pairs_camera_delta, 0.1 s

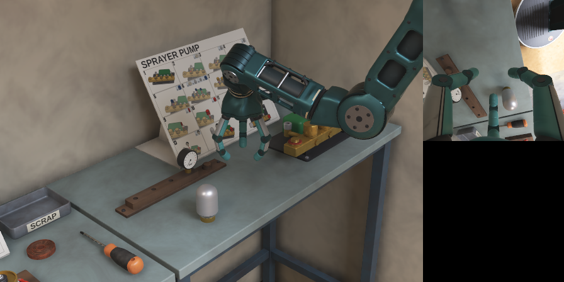R 71 21 1300, 3 90 44, -8 44 -89, 63, tips 0 -40 153, 34 20 153, -34 20 153. Base. Camera 707, -3 -90 -44

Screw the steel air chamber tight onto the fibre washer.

position x=-34 y=+14 z=-37 rotation rx=-0.4 ry=-0.3 rz=-0.5 grip=+1 thumb thumb_x=+0 thumb_y=+0 thumb_z=+0 index index_x=+0 index_y=+0 index_z=+0 middle middle_x=+0 middle_y=+0 middle_z=+0 | base forward=+0 left=+0 turn_left=+0.0
